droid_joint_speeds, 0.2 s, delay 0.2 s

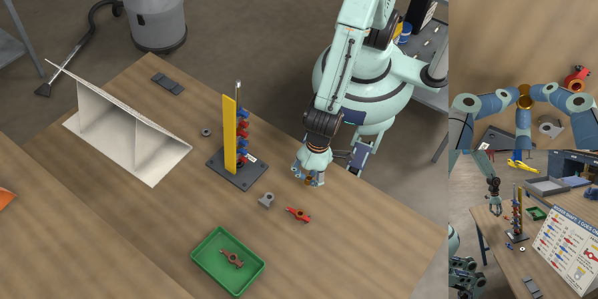R joints -4 20 125 -2 24 13, 362 28 83, 0 0 -100, 99 -13 0, 16, tips 0 -13 146, 15 8 146, -15 9 146. Torso joints 205. Base. Camera 1076 217 1171, -49 -33 -80, -53 85 -2

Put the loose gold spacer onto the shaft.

[0.19, -0.42, -0.10, 0.08, 0.52, -0.26, 0.99, 0.000, 0.000, 0.000, 0.000, 0.000, 0.000, 0.000, 0.000, 0.000, 0.000, 0.000, 0.000, 0.00]
